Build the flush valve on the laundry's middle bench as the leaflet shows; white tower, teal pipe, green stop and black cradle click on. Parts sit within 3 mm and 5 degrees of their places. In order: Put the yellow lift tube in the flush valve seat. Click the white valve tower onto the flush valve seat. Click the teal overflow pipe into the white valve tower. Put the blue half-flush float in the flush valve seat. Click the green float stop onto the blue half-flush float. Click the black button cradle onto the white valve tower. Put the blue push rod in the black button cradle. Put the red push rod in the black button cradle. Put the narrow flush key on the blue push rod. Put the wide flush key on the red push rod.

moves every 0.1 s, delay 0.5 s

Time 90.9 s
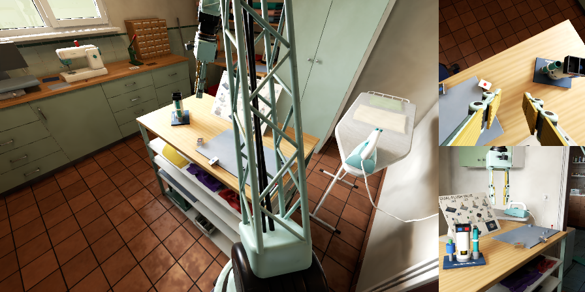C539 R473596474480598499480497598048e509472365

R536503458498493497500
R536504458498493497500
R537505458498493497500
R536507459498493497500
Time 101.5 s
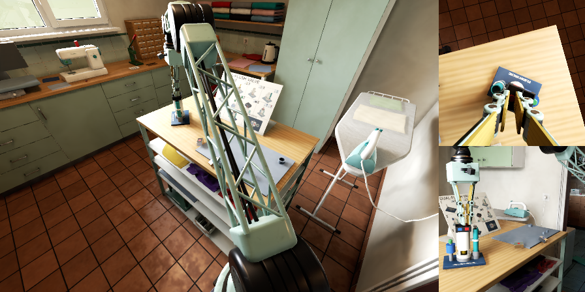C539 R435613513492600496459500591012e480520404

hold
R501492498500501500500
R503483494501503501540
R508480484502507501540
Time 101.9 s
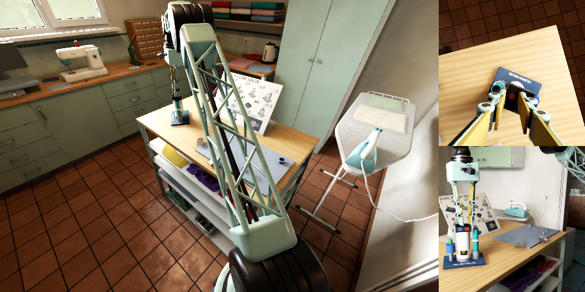C539 R435612512493600496459500591028e480520404

R513484474502510501540
R515489468502512501540
R518491463503513501527
R520493458503514501500
R523494453503515500500
R525496451502516500500
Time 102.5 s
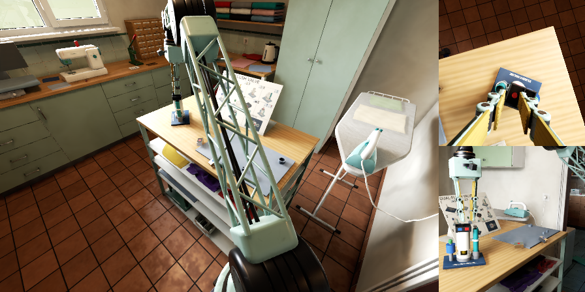C539 R436607509492600498463499593036e481513400

R525498450502516500500
R525499450502516499500
R525502449501515499500
R525503449501515499500
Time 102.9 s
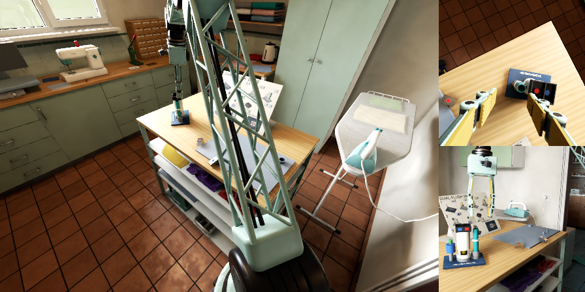C539 R444604494490599505482494598069e489490382

R525505450501515498500
R524506450501515498500
R524508451501516498500
R525510451501516497500
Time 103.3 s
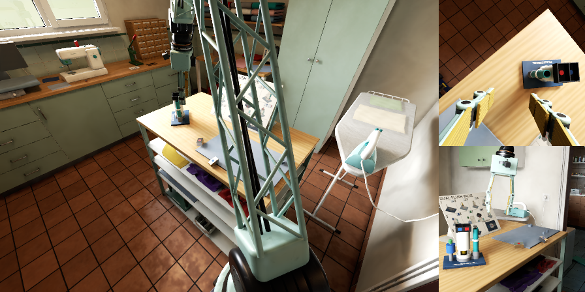C539 R454604473490599513507488599077e496471360

R524512451500515497500
R524515452500515497500
R524518454501515497500
R523520454501515497500
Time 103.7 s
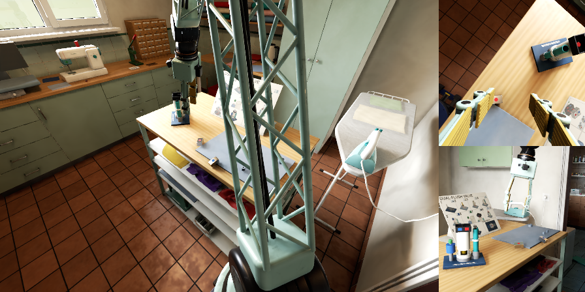C539 R465606451494598520529483594077e502459341

R522524456500515497500
R521528459500515497500
R518533465500513497500
R515535471500511497500
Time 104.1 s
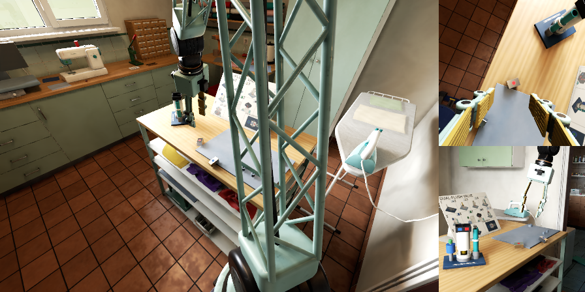C539 R475611430500597525550478584077e506452325

R510535480499509497500
R506532487499507498500
R503528495499504499500
R503522498499502499500
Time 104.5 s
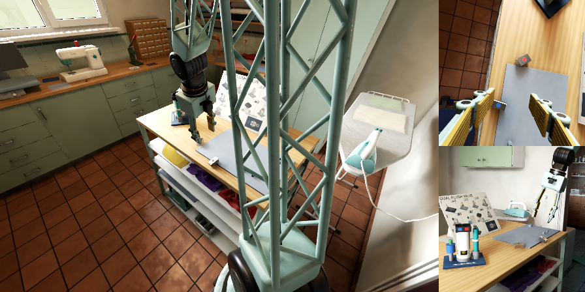C539 R484621411508596527567474570077e506450318

R502515501
R501509501
R501504501
hold
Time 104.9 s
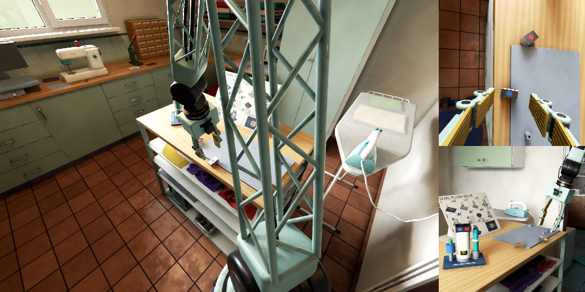C539 R489634402514595527574472561077e501453325

hold
R500503503499501499500
R501508505497502498486
R501513506496502498500
